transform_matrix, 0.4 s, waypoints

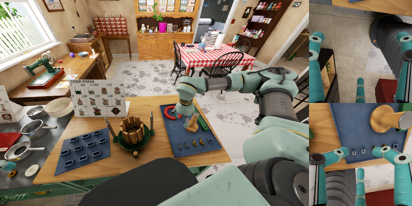R 384 -316 195, 0 -14 -99, -75 -66 10, 54, tips 0 -35 146, 30 18 146, -31 18 147. L 293 380 365, 0 0 -100, 35 -93 0, 142, tips 0 82 147, 71 -41 147, -71 -41 147. Base. Head -22 43. Camera 104 -21 674, 67 -27 -69, -37 -93 1
right matrix: 0.666 -0.746 0.000 0.384 -0.739 -0.659 -0.143 -0.316 0.107 0.095 -0.990 0.195; gripper: 0.054; thumb: 0.000 -0.035 0.146; index: 0.030 0.018 0.146; middle: -0.031 0.018 0.147
left matrix: 0.935 0.355 -0.001 0.293 0.355 -0.935 0.003 0.380 0.000 -0.003 -1.000 0.365; gripper: 0.142; thumb: 0.000 0.082 0.147; index: 0.071 -0.041 0.147; middle: -0.071 -0.041 0.147
base: 0.000 0.000 0.000
head: -0.377 0.753

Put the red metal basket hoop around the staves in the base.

right matrix: 0.196 -0.981 0.004 0.458 -0.979 -0.196 -0.060 -0.345 0.060 0.008 -0.998 0.125
left matrix: 0.935 0.355 0.000 0.293 0.355 -0.935 0.002 0.381 0.001 -0.002 -1.000 0.365
base: 0.000 0.001 0.000
